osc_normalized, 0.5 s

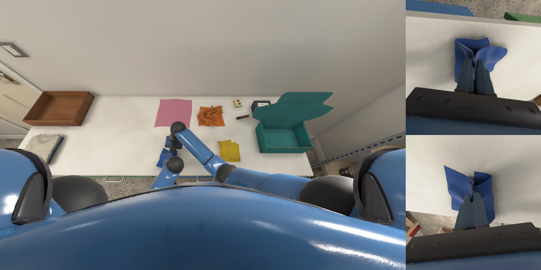R 384 191 62, -17 31 -93, -1 -95 -32, 3. L 301 188 61, 25 31 -92, 1 95 32, 8. Base. Head 0 63. Camera 93 0 846, 46 0 -89, 0 -100 0

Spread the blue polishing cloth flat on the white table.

[-0.003, -0.202, -0.146, 0.154, 0.001, 0.000, 0.88, -0.001, -0.204, -0.147, 0.159, -0.002, 0.000, 0.90, 0.000, 0.000, 0.000, 0.000, 0.000]
